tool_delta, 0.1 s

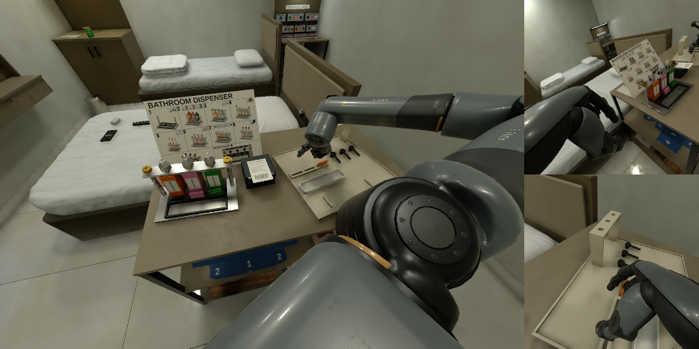R 180 458 527, -34 88 32, 89 20 41, 36, tips 16 11 123, 27 82 125, 6 44 74, -13 40 67. L -629 260 149, 34 94 6, -15 12 -98, 12, tips 17 -26 124, 25 -67 125, 6 -44 75, -13 -40 66. Base. Head -38 48. Camera 564, 0 74 67, 100 0 0

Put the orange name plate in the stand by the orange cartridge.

R496542486484503502499t500500500i500500500m500500499r500500500 L500500500t501500500i500501500m500500500r500500500 B500500500
